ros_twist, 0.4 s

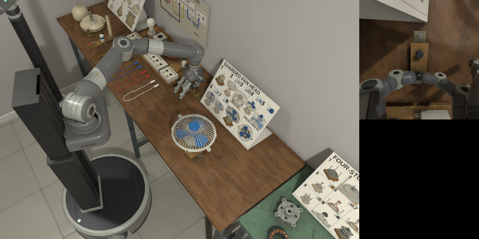R 673 274 28, -5 -2 -100, -93 -35 5, 8, tips 0 -18 157, 30 108 169, 0 13 159, -30 108 170. Base. Camera 291 -921 1388, 15 58 -80, 97 -25 0

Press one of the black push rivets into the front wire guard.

twist: {linear: {x: 0.000, y: 0.001, z: 0.030}, angular: {x: 0.00, y: 0.00, z: 0.00}}
gripper: {position: 0.000}
thumb: {thumb_x: 0.000, thumb_y: 0.000, thumb_z: 0.000}
index: {index_x: 0.000, index_y: -0.018, index_z: 0.012}
middle: {middle_x: 0.000, middle_y: 0.000, middle_z: 0.000}
ring: {ring_x: 0.000, ring_y: -0.013, ring_z: 0.005}
cmd_vel: {linear: {x: 0.000, y: 0.000}, angular: {z: 0.000}}
